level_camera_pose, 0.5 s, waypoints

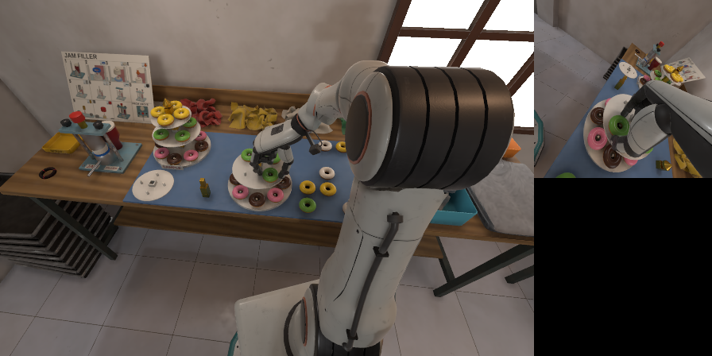R 12 591 525, 0 100 -1, -99 0 16, 31, tips 21 30 177, 21 103 178, 9 62 103, -14 58 92, -30 56 83. Base. Camera 726, 0 76 65, 100 0 0
R503648381500600499401500516031t500500500i500500500m500500500r500500500l500500500 B500500500

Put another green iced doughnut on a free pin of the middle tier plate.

R503648381500600499401500516036t500496500i500504500r500500499l501500500
